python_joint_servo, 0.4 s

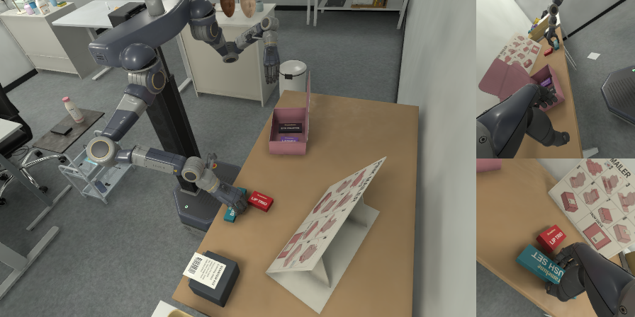R joints 92 65 -114 96 54 -35 11, 440 -365 795, 0 0 -100, 99 13 0, 35, tips 16 22 124, 21 72 125, 4 72 125, -13 71 122, -28 69 109. L joints 89 45 -66 111 85 -104 -56, 342 289 953, 0 0 -100, -34 94 0, 68, tips 15 -5 125, 20 -88 125, 4 -88 125, -12 -88 121, -27 -90 109. Torso joints 590. Base. Camera 819 -859 1694, -38 58 -72, 90 42 -13
right.servo_j([1.600, 1.129, -1.988, 1.673, 0.934, -0.603, 0.200])
right.gripper.move(0.035)
right.move_thumb(0.016, 0.022, 0.124)
right.move_index(0.021, 0.072, 0.125)
right.move_middle(0.004, 0.072, 0.125)
right.move_ring(-0.013, 0.071, 0.122)
right.move_little(-0.028, 0.069, 0.109)
left.servo_j([1.548, 0.782, -1.147, 1.935, 1.475, -1.814, -0.972])
left.gripper.move(0.068)
left.move_thumb(0.015, -0.005, 0.125)
left.move_index(0.020, -0.088, 0.125)
left.move_middle(0.004, -0.088, 0.125)
left.move_ring(-0.012, -0.088, 0.121)
left.move_little(-0.027, -0.090, 0.109)
torso.move(0.590)
base.move(0.000, 0.000, 0.000)

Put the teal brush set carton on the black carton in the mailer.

right.servo_j([1.582, 1.213, -1.922, 1.800, 0.954, -0.703, 0.290])
right.gripper.move(0.020)
right.move_thumb(0.016, 0.036, 0.121)
right.move_index(0.021, 0.065, 0.123)
right.move_middle(0.004, 0.067, 0.124)
right.move_ring(-0.013, 0.068, 0.121)
left.servo_j([1.546, 0.785, -1.143, 1.936, 1.480, -1.816, -0.968])
left.move_little(-0.027, -0.091, 0.109)
torso.move(0.589)
